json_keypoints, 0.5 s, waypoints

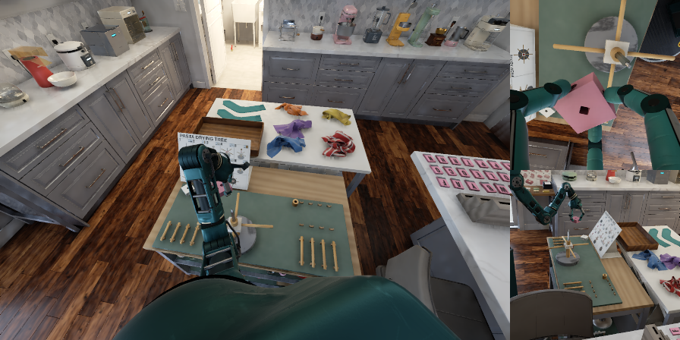R 486 -174 357, 0 -2 -100, -47 88 -1, 51, tips 0 -41 152, 18 11 152, -34 20 152. Base. Head -35 50. Camera 93 -44 935, 52 -37 -77, -57 -82 0
{"arm": {"points": [486.0, -172.6, 477.1, 502.2, -205.9, 357.6, 468.9, -143.0, 356.7], "thumb": [0.0, -40.7, 152.1], "index": [18.4, 10.6, 152.0], "middle": [-34.3, 19.8, 152.3]}, "base": [0.0, 0.0, 0.000], "head": [-0.612, 0.875]}

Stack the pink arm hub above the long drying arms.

{"arm": {"points": [410.6, -168.5, 454.9, 427.6, -192.1, 335.1, 395.2, -146.4, 334.6], "thumb": [0.0, -31.5, 150.1], "index": [13.0, 6.4, 149.6], "middle": [-24.3, 9.8, 149.3]}, "base": [0.0, 0.0, -0.001]}
